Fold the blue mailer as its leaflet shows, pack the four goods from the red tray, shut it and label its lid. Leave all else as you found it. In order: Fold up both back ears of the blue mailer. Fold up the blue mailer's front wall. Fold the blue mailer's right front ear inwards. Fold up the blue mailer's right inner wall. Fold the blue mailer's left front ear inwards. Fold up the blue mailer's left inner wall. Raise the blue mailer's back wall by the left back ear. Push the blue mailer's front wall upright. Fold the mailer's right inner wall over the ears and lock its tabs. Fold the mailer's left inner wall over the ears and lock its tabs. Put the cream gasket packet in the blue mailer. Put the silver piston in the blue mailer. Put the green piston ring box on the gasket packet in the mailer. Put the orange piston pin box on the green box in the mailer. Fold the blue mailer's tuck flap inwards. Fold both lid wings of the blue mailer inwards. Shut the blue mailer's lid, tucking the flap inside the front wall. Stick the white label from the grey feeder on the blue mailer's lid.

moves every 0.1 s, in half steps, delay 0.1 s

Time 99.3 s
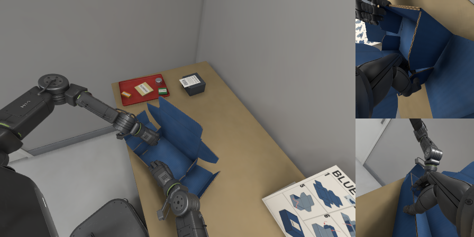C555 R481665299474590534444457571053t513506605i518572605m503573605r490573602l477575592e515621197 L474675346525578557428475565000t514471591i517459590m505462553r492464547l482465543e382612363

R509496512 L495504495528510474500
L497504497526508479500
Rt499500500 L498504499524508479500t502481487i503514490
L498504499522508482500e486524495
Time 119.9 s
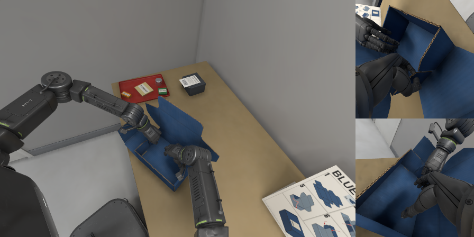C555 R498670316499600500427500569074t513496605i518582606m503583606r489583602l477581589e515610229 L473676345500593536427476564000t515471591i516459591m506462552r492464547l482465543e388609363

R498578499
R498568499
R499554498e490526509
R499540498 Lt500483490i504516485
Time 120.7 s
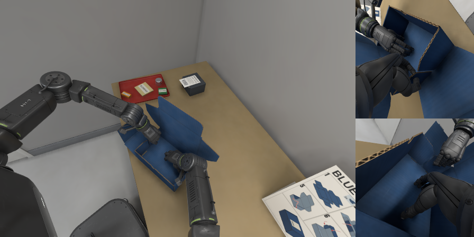C555 R498685316499600501427499569075t513494604i518582606m504581604r489583602l477581589e513619231 L473676345501593536427476564000t514471591i516459591m506462552r492464547l482465543e388609363

Rt500502500m499502502
Rt500503500
hold
Rm499502502 Lt500491496i502509493
Rt500504501m498503503 Lt499500500i500501500
Lt500501500i500499500
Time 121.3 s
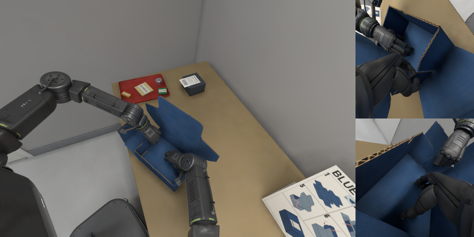C555 R498685316499600501427499569075t513494604i518583605m504582604r489583602l477582589e513620232 L473676345501593536427476564000t514472591i516459591m506462552r492464547l482465543e388609363

Lt500502500i500498501
Rt500504501 Lt501502499i500497500
Rt500504501 Lt500503499i499497500
Rt500505501m498503502 Lt500507499i498488500m500501504r500502502l500500501
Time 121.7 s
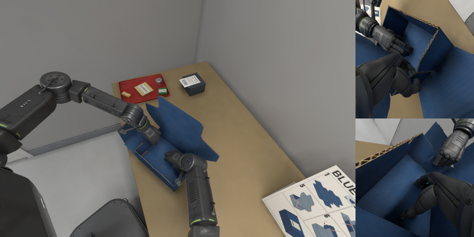C555 R498685316499600502427498569075t512495604i518583605m504582605r489583602l477582589e513620231 L472676345500593536427475564002t514474591i516457591m505462552r492464547l482465543e388609363

Rm498504502 Lt499511500i498484500m500502506r500501503l500501505
Li498485500m500502506r500502506
Lt500504500m500500505r500500504l500501502
Rt500505501 Lt501499500m500499504l500500501
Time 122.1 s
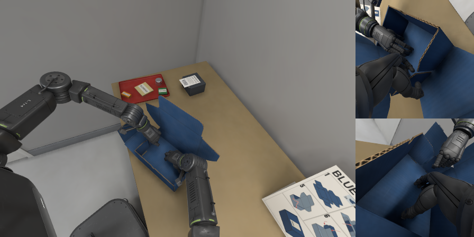C555 R498685316499600502427498569075t512495604i518583605m504582605r489583602l477582589e513620231 L473676345500593537427475564019t513484591i514441591m505464558r492466551l482466547e388609363

Rm498504502 Lr500500502l500500501
Lt500498500m500500502
Rt500506501
Lr500500502l500500501
Rt501506501
Rm498504502 L501494502
L501484502l501501501
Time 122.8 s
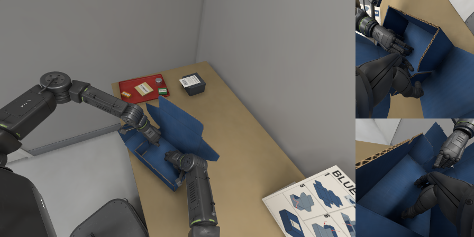C555 R498685316499600502427498569074t512496604i518583605m504582605r489583602l477582589e513620231 L473676345500593537427475564018t514482591i514439591m505464562r492466555l481466549e388609363

Rm498504502 L500470500r500501500
L500460500
L500452500
L500446500e497466503
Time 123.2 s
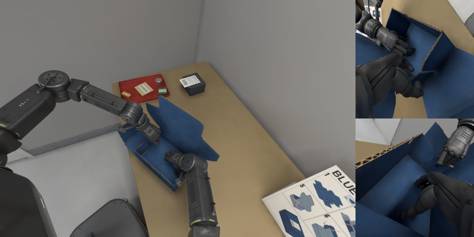C555 R498685316499600502427498569074t513496604i518583605m504583605r489583602l477582589e513620231 L473672345500593537427475564018t514482591i514439591m505464562r492466556l482467550e388607363

L500428500
Rm498505501 L500406500
L499386498
L500376500
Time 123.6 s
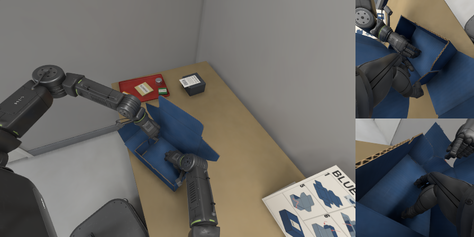C555 R498685316499600502427498569074t513496604i518583605m504583605r489583602l477582589e513620231 L472661344501593537427475564018t514482591i514439591m505464562r492467555l482467550e387601363

Rm497505501 L500396500
L500434500
hold
Rt501506501
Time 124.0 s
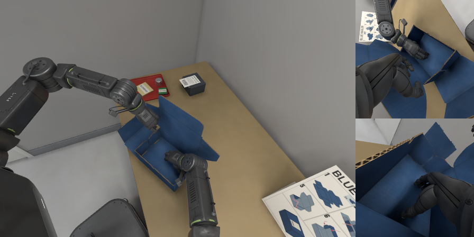C555 R498685316499600502427498569074t512496604i518583605m503583605r489583602l477582589e513620231 L472643344501593537427475564018t514482591i514439591m505464562r492467555l482467550e386594363

L501500502
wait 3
L501502502
L501502504
hold
hold
L501502502
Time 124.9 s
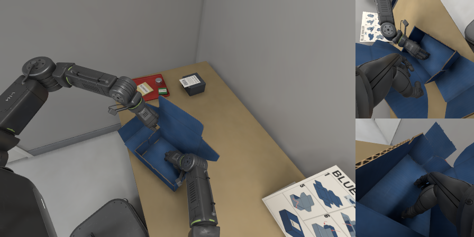C555 R498685316499600502427498569074t512496604i518583605m503583605r489583602l477582589e513620231 L472642344500593537427475564018t514482591i514439591m505464562r492467555l482467550e386594363

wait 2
Rm497504502 Lt500501501i500498501m500500501
Lt500509508i499488505m499497511r500500505l500500501
Lt500524511i501469505m498477530r499493523l500500512
Rm497504501 Lt500538505i502461501m498445533r497462541l497483534
Lt498539494i505464494m499432518r496429530l493448533
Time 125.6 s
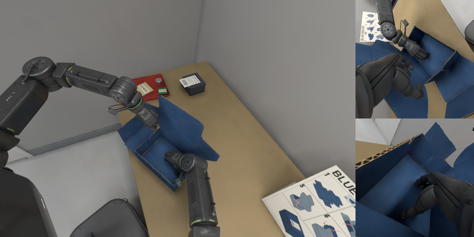C555 R498685316499600502427498569074t512496604i518583605m503583605r489583602l477582589e513620231 L472642344500593537427475564034t514490598i513427596m505460574r491467562l482468552e386594363

Lt498528489m500448502r500434513l491431511
Lt500514490i502490495r498457495l494444491
Lm500489495r500483492
Lt501502497m500495497r500491494l501491492
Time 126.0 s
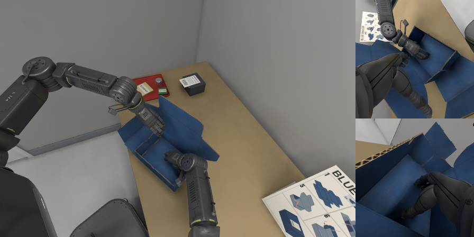C555 R498685316499600501427498569074t512496604i518583605m503583605r489583602l477582589e513620231 L472642344500593537427475564081t512529592i518392591m503395594r490398593l474405580e386594363

L477502516487498497500t500494505i500506505m500505505r500506505l503509508
L438502541465496491500t500489509i500512509m500512509r500512509l502509509e412526512
Rt502506501 L401502563443494486500i500513509m500512509l502511510e364540510
L377502577431494483500t500492506i500514509m500513508r500512507l500509506e345546501
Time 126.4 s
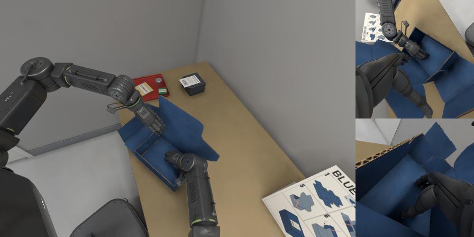C555 R498685316499600501427498568074t512496604i518583605m503583605r489583602l477582589e513620231 L469642346501595531426480565081t513526594i517395594m503396596r489397594l476405580e381596364

L371512585436494484500t500495503i500513507m500512506r500513505l501511507e357544490
L373524593448496484500t500495502i500512505m500512504r500512503l500511506
Rm498504502 L385546590465498484500t500494503i500513503m500512502r500511501l500507504
L401568579478498485500t500492503m500511500r500511500l500506503
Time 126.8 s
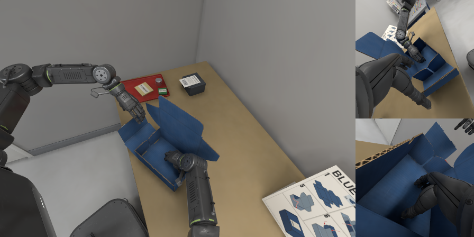C555 R498685316499600501427498569074t512496604i518583605m503583605r489583602l477582589e513620231 L449644358510599496424510564081t513517600i517411604m503411605r489412602l477416588e357603364

L432596557484500486500t500491503i500510500m500512500r500512500l500506502
L468624527486500487500t500488502i500505500m500505500r500506500l501504501
L501628502489500490500t500490501i500505500m500505500r500504500l500503501
L519610487492500492500t500491501i500504500m500503500e525540502
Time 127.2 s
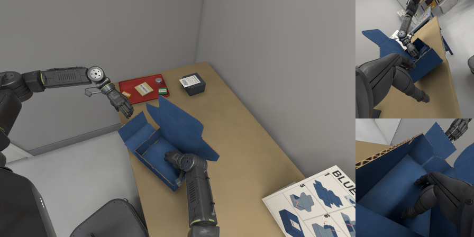C555 R498685316499600502427498569074t512496604i518583605m503582605r489583602l477582589e513620231 L436657368519597484426525562071t513507604i517424605m504424605r489425602l477424591e347609361

L527584478494500493500t500493500e528530503
L529568476497500495500t500494500m500502500
L531562475497498495500t500499500
L531562477497498495500t500493500i500504500m500503500
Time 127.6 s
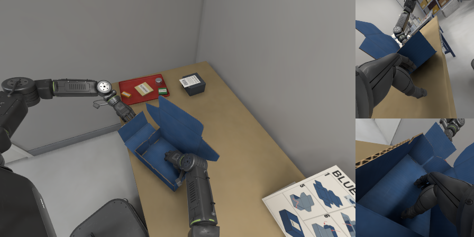C555 R498685316499600502427498569074t513495604i518583605m503582605r489583602l477582589e513620231 L440673365524595480427531561057t513497604i517427605m504427605r489426602l476425592e352615361

L526552481497498495500t500498500i501500500m500501500
Rt502507502m498505502 L517532487m500499500
L509514494499500498500i500498500
hold
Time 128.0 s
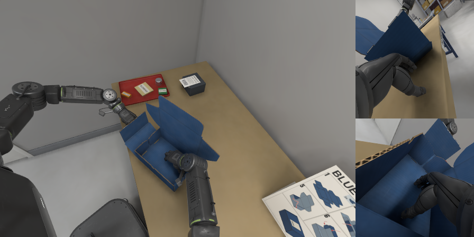C555 R498685316499600502427498569074t513495604i518583605m503582605r489583602l477582589e513620231 L444682362526594478427534559052t513493604i518428605m504429605r489426602l476425592e356620361

Rt502507501 L502502499
Rt502507501
Rt501505501i500498500m499501500 L504500499
Rt500508502i500496501m500498500 L512490491498500499500
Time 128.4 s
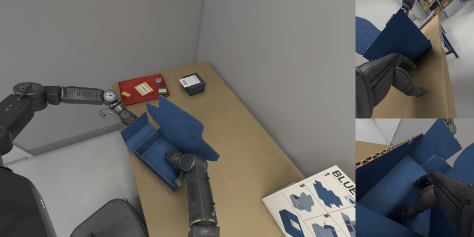C555 R498685316499600502427498569074t513496605i518583605m503582605r489583602l477582589e513620231 L445682361527594478428535560054t513494604i517427605m504427605r489426602l476425592e356620361

Rt500512502i500494501m500497500 L524478481497500495500
Rt500511502i500496501 L533468475494502493500
Rt500509501 L536464472494502493500m499500500
Rt500510501 L536462472494500493500
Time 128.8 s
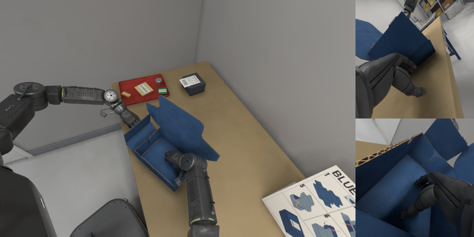C555 R498685316499600501427498569073t513495605i518581606m504582604r489583602l477582589e513620231 L448679359529593476429538559054t513494604i517427605m504427605r489426602l476425592e356620361

L536464470494500493500
Rt500509501i499497500m500499501 L539466469
Rt500507501i500498500 L539468467497500497500e518490506
Rt500506501i500499500 L531468475497500497500m501498500
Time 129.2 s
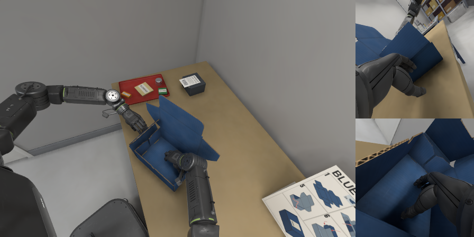C555 R498685316499600501427499569074t513495604i518581606m504582604r489583602l477582589e513620232 L454673354532591473430542558053t513494604i517427605m503428605r489426602l476425592e358620361

Rt500505501m499500501 L519464485495500495500
Rt500504501i499500500 L512464491495500495500
L512464491
Rt500503501i500501500 L519468485
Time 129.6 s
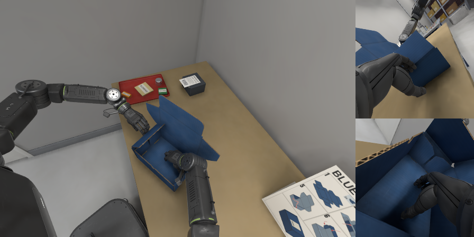C555 R498685316499600501427499569074t513495604i518581606m504582604r489583602l477582589e513620232 L457667351535589471431545557054t513494604i517427605m504428605r489426602l476425592e360618362

Ri500501500m500501501 L526470481m500498501
Rt500502500 L531474475m500499500
L532480473m500500501
L536484470
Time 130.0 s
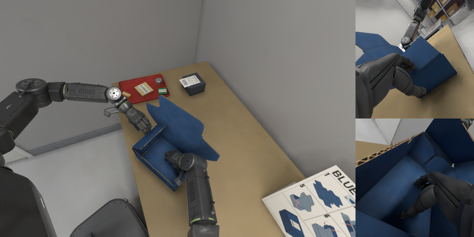C555 R498685316499600501427499569074t513495605i518581606m504582604r489583602l477582589e513620232 L461662348535589471431545557054t513494604i517428605m504427605r489426602l476425592e361617363

L536488470m499500500
L538494470506500507500m500499500e534486506
L538500470512500513500e548472508
L536508470521500524500
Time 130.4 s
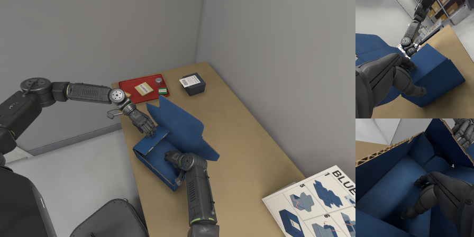C555 R498685316499600501427499569074t513495604i518581606m504582604r489583602l477582589e513620232 L467660343533590472431543557053t513494604i517428605m503428605r489426602l476425592e366617363

L532514473526500530500
L526520481530500536500m500499500
L517522487530500536500
L511518495524500527500
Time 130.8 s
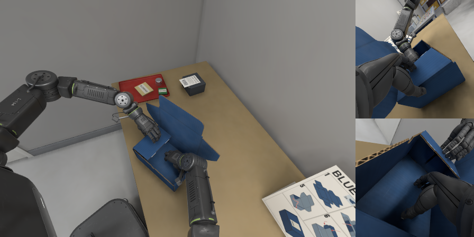C555 R498685316499600501427499569074t513495604i518581606m504582604r489583602l477582589e513620232 L471663339517597485425523562054t513494604i517427605m504427605r489426602l476425592e375609364

L506510498
hold
hold
Lm499500500
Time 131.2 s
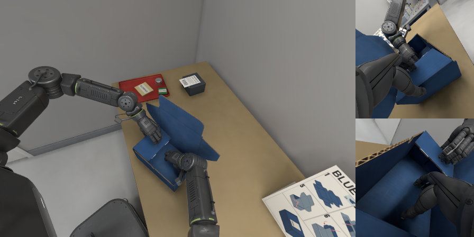C555 R498685316499600501427499569074t513495604i518581606m504582604r489583602l477582589e513620232 L472664339508599493424511564054t513494604i517427605m504427605r489426602l476425592e381605364

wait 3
L502502499
hold
hold
L507512494503500505500t500494500i500506500m500505500r500505500l500505500
L510524491507500511500
L511534493512500513500t500499500r500505500l500505500
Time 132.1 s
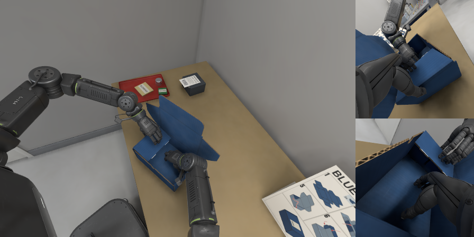C555 R498685316499600501427499569074t513495604i518581606m504582604r489583602l477582589e513620232 L472665339508599493424511564053t513494604i517428605m503427605r489427602l477426592e381605364

L504538499512498513500i500505500m501505500r500505500l500504500e534490495
L499538502i500505500m501505500r500505500l500505500
L495536505t500495500i500501500m501500500r500505500
L495532505t500491500i500501500m500499500
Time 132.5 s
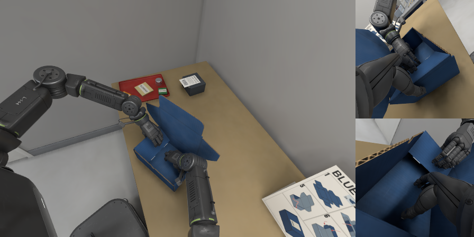C555 R498685316499600501428499569074t513495604i518581606m504582604r489583602l477582589e513620232 L472670338501600499423502564046t513493604i517435605m503433605r490434602l477433592e386603364

L495530505501500502500i500501500m500499500
L495528505t500492500i500504500m500502500r500503500l500503500
L495526505t500494500i500505500m500504500r500504500l500504500
L495522505t500494499i500505499r500504500l500504500
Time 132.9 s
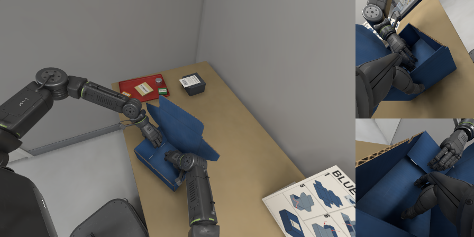C555 R498685316499600501428499569074t513495604i518581606m504582604r489583602l477582589e513620231 L471675339500600500423501564038t513485604i517436605m504433605r490437602l476436592e386606363

L495520505t500495499i500505500m500504500r500501500l500504500
L495520505t500495499i500506500m500504500l501504500
L495520505t500495499r500501500
L495518505t500494499i500508499m500503499
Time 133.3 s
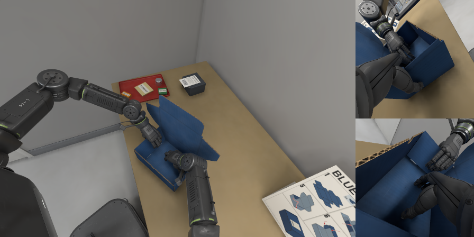C555 R498685316499600501428499569074t512495604i518581606m504582604r489583602l477582589e513620232 L471678340500600500423501564029t513480604i517439605m504437605r489439602l476441592e386607363

L495516505t501493498i500509498m500504499r500502500l500502500
Lt501492498i500509498m500504499r500502500l500502500
Lt501492498i500509498m500504499r500501500
Lm500503500r500501500
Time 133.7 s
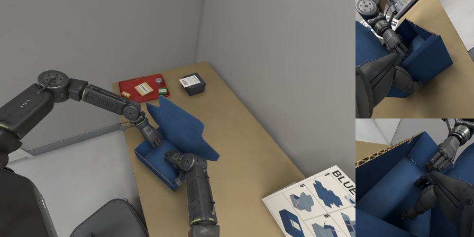C555 R498685316499600501428499569074t512495604i518581606m504582604r489583602l477582589e513620232 L470680340500600500423501564022t513476603i518442605m504441604r490441602l477443592e386609363

Ll500501500
Lt500494499r500501500
hold
Lt501492499i500508499r500501500
